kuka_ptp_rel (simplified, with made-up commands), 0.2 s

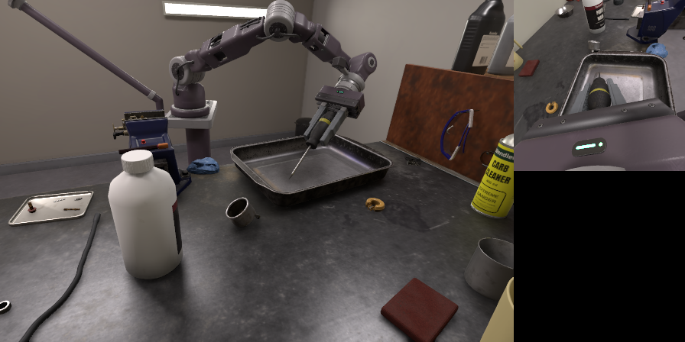R joints -56 61 42 77 -67 105 -27, 406 356 1013, 56 -56 -61, -69 -72 2, 35. Camera 1059 171 1256, -89 6 -46, 5 100 3

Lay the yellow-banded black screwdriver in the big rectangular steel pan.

PTP_REL {A1 -0.15, A2 1.09, A3 -0.45, A4 -0.10, A5 -0.64, A6 -1.13, A7 0.86}
GRIP(24.6)
